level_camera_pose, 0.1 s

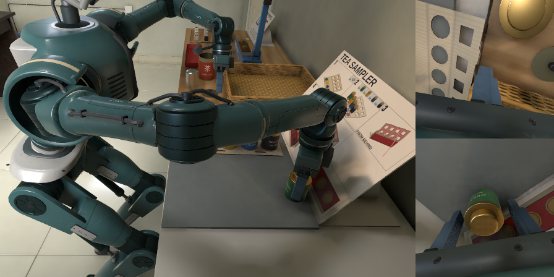R 244 468 474, 0 100 -1, 41 1 91, 72. L 63 445 909, 0 97 -25, -2 25 97, 0. Base. Camera 519, 3 59 81, 100 -5 0
R561617368500600499541501591072 L516611477500597475498525597000 B500500500

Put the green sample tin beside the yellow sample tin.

R561617368500600499541501591041 L516611477501597475498525597000
